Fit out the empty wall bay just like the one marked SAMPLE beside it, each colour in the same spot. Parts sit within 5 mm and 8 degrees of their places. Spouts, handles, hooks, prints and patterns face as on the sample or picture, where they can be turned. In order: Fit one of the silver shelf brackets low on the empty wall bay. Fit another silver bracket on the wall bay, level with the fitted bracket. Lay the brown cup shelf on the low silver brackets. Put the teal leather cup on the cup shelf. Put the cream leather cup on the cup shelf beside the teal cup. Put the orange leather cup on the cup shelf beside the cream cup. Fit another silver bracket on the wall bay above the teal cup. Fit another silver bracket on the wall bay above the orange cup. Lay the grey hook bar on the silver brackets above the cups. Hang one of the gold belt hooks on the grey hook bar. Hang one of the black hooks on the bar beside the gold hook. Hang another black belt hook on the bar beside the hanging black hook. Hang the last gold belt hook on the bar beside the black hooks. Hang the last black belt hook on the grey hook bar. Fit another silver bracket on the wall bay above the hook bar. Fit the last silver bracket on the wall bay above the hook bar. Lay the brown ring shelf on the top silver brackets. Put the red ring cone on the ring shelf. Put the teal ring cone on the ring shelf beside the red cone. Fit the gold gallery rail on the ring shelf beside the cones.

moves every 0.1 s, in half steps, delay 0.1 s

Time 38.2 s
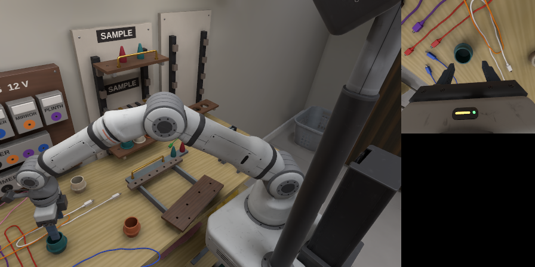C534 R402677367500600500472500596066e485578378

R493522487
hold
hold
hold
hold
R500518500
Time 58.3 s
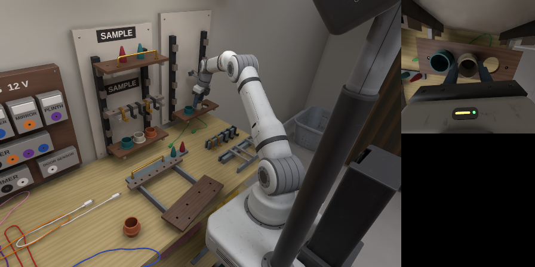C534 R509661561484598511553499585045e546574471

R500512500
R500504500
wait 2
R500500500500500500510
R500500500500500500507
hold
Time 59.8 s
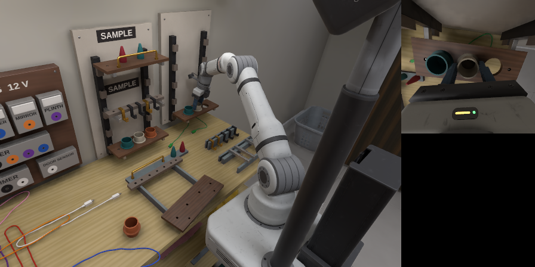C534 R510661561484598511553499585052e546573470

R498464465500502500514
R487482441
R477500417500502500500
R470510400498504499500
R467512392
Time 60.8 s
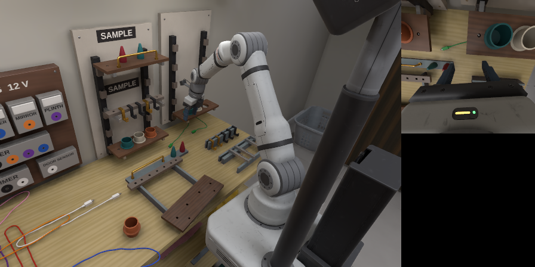C534 R498660519485598512557499582066e542548444

R467512392497504501500
R467512392
R467512392498504499500
R467512392500504500500
R466512391500504500500
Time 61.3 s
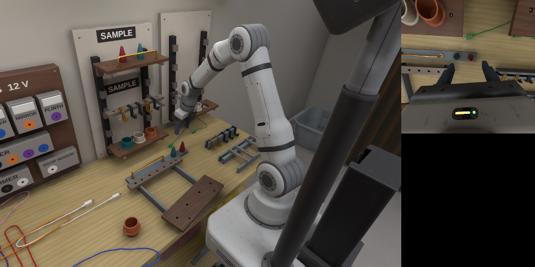C534 R490663492485598512560499580066e539541430

R467512392
R467514392498502499500
R467514392497504501500
R466512391
R466512391500504500500
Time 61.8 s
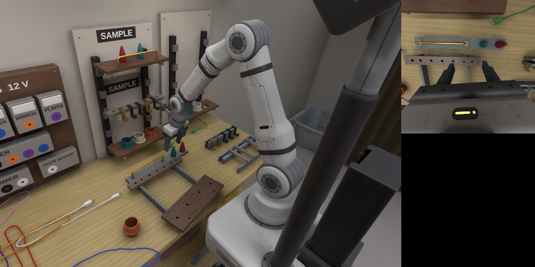C534 R481667464486598512562500578066e535537418

R467512392500504500500
R467512392
R467512392497504501500
R466512391
R466514391498504499500
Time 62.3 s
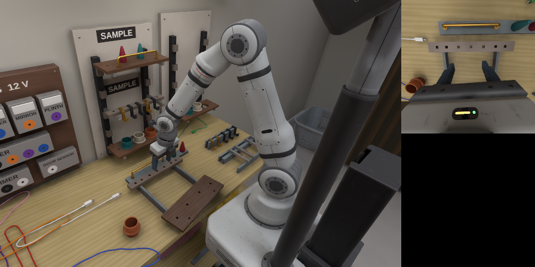C534 R473670436486598512565500576066e530537406

R466514393498504499500
R467514392
R467514392497504501500
R467512392
R466512393499504502500
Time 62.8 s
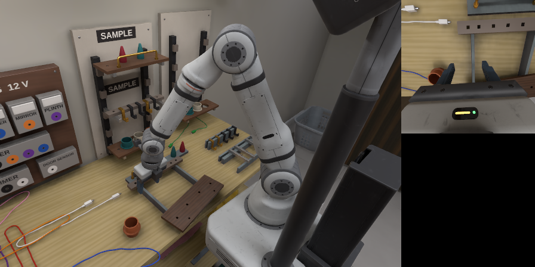C534 R464673409487598512567500574066e523539394

R467514396500504500500
R471514410
R478514427498502499500
R485520451
R491526470
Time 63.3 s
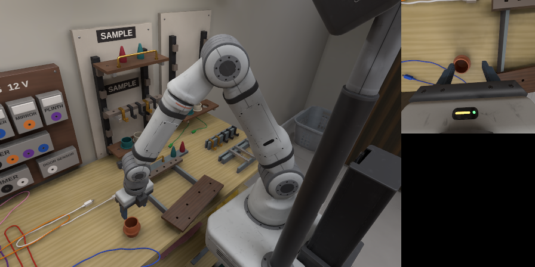C534 R457677386487598513569499572066e516543383

R496520486
R498508495
hold
R500500500
hold
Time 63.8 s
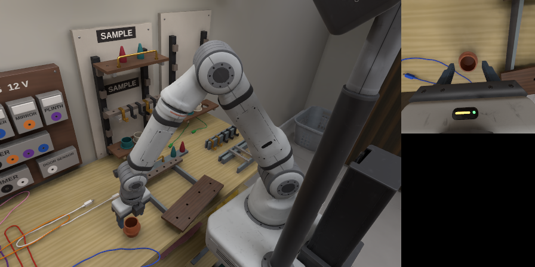C534 R456680383487598512569500572066e514545382

hold
hold
R500518500
R500536500
R500544500
R500540500
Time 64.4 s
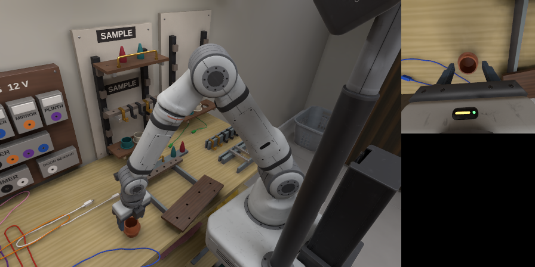C534 R456686383487598512569500572066e510548381

R502524501
hold
R500500500
R500500500500500500476
R500500500
hold
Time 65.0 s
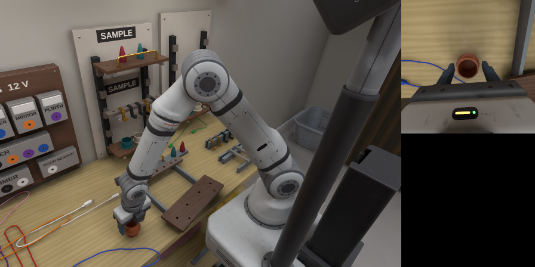C534 R456689383487598512569500572065e507550381

hold
hold
hold
hold
hold
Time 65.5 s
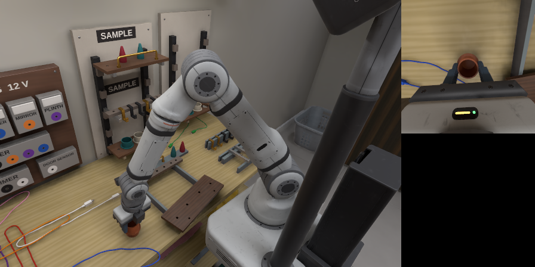C534 R456689383487598512569500572045e508550381

R502480501500500500496
R503462506
R512460529
R522470553
R531478578
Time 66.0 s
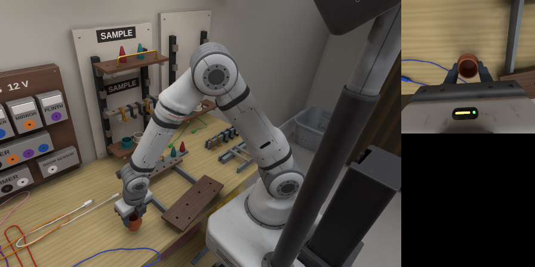C534 R458682388487598512569500572044e513545385

R540478594
R544480603
R543478605
R543480605
R543478605502502501500
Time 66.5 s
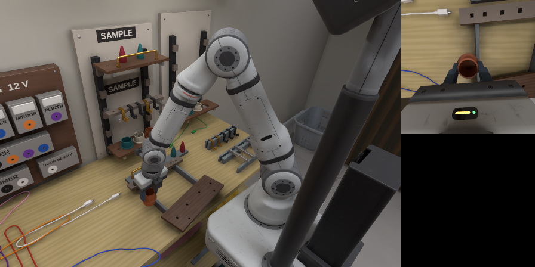C534 R469677414487598512569500572044e523539398

R543478605
R543480605
R543480605
R543480605
R543478605
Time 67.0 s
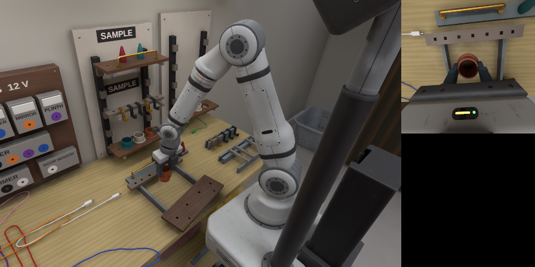C534 R480672440487598512570501572044e533536410

R542478607
R543478605
R543480605
R545480606
R544480608503500499500
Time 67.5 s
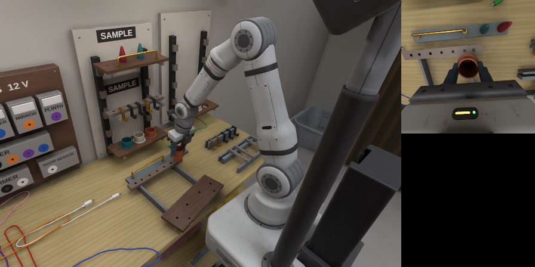C534 R492667467487598512570501572044e541536420

R543480605
R543480605
R543480605
R543480605
R543480605
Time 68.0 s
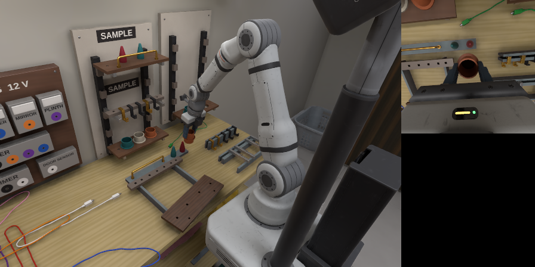C534 R503662494487598513569500572044e546539431

R543480605
R543480605
R544480603502500501500
R544480603
R543480605
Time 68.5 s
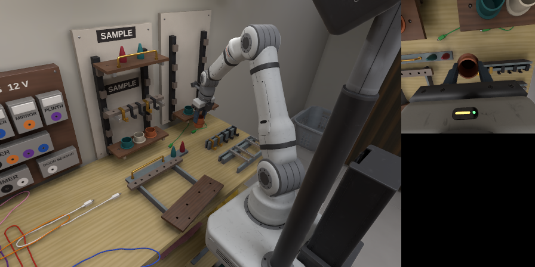C534 R514656521486598513569500572044e551545443

R543480605
R543480605
R542480607
R537482608
R527486610
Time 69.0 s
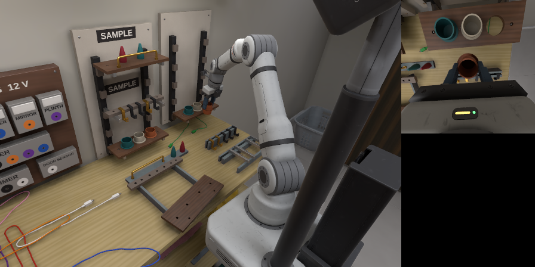C534 R525651548486598513569500572044e554556458

R512492609
R488502603
R469510588
R466520559
R476524532
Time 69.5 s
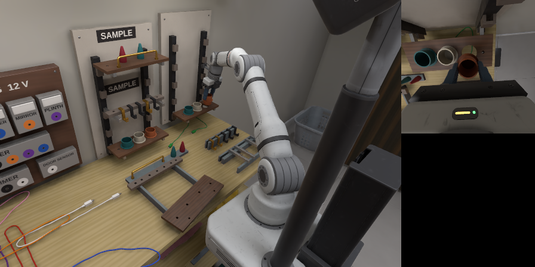C534 R522653571487598513569500572044e552578475

R489518512
hold
R500500500
hold
hold
R500506500
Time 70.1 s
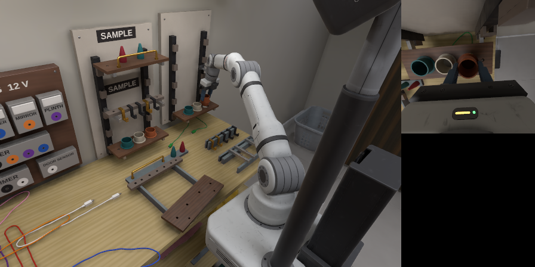C534 R521655573486598513570500572044e551581476

R499512502
R499516502
R499518502
R500520500
R500524500
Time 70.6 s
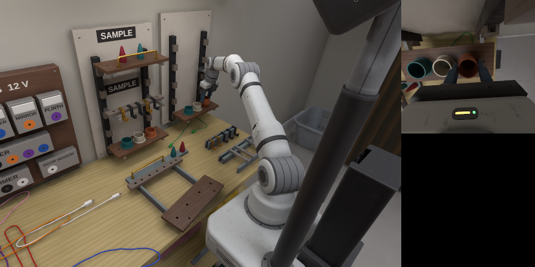C534 R521659573486598513570500572044e551583477

R500524500
R500522500
R500512500
hold
hold
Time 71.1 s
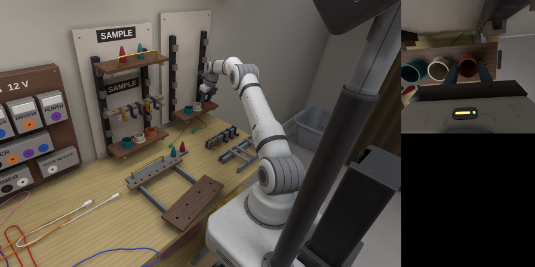C534 R521663573486598513570500572044e550584478

R501502498500500500510
R501502498500500500507
hold
hold
R500498500
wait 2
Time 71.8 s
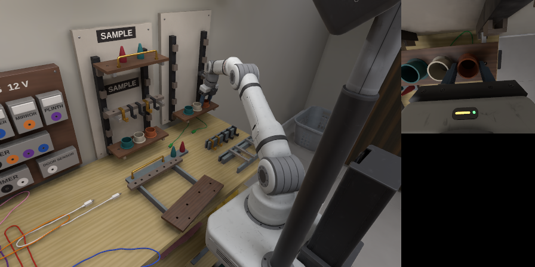C534 R521664573486598513570500572051e550584478

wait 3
R504478497
R506460492
R516454479
R524470460498500499474
R534492437
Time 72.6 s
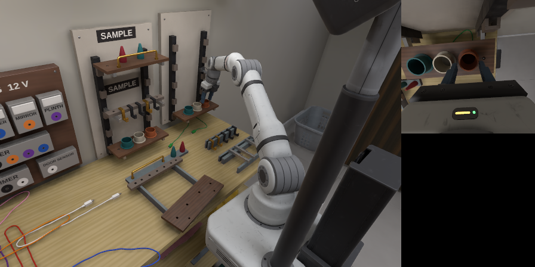C534 R524656568487598513570500572045e552576474

R545512413496500495500
R552522399496500495500
R554524395494500494500
R555526393494500494500
R555526393494500494500
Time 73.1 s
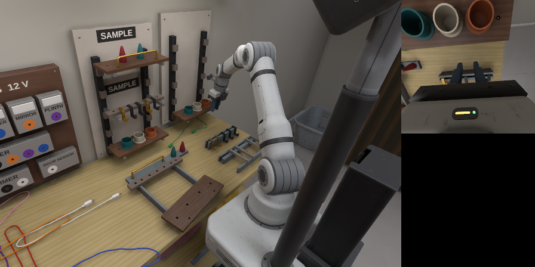C534 R536662545490599510570500572025e558557460

R555526393494500494500
R555524393494500494500
R553524392494500494500
R553524392494500494500
R555526393494500494500
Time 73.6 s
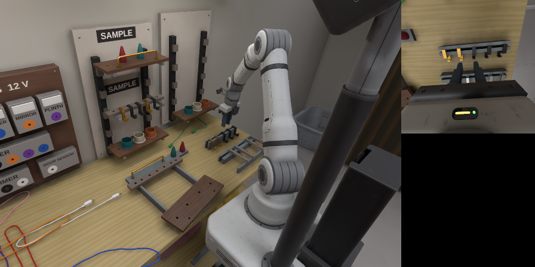C534 R550668518494600506570500572025e563545448

R554526395494500494500
R554526395494500494500
R553524397496500495500
R547522407496500495500
R539522423496500495500
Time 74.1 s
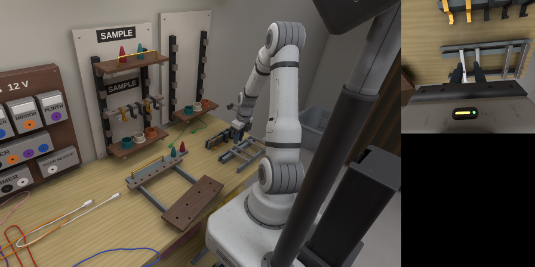C534 R563675492498600502570500572025e568539439

R526528448
R516532470
R507522488
R502508496498500499500
R500500500
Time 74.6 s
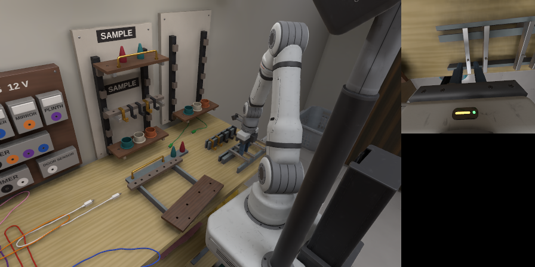C534 R567680484500600500570500572025e570540440

hold
hold
R500514500
R500528500
R500536500
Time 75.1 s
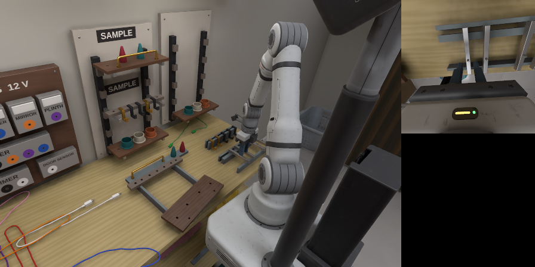C534 R567684484500600500570500572025e569541442

R499536502
R500534500
R500530500
R500518500
R500506500
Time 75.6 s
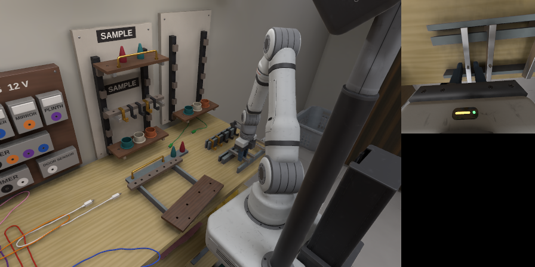C534 R567691484500600500570500572025e569546449

hold
R501500498500500500474
hold
hold
hold
hold
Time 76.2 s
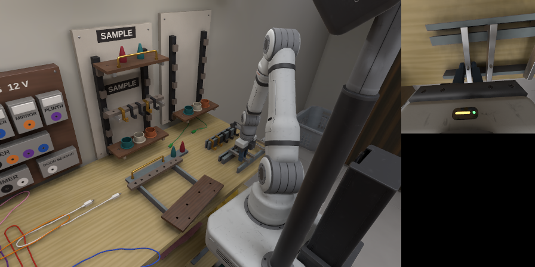C534 R567691484500600500570500572011e569546449

hold
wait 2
R500478500
R499458502
R499442502
R492440507
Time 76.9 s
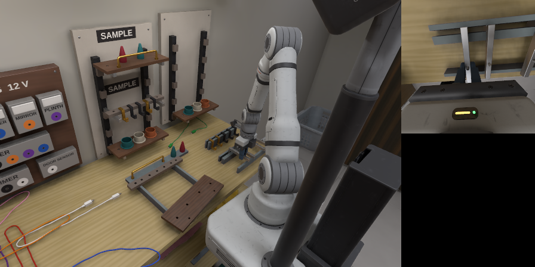C534 R567686484500600500570500572011e569542443

R473440520
R453442532
R437438546
R428434554
R424430557
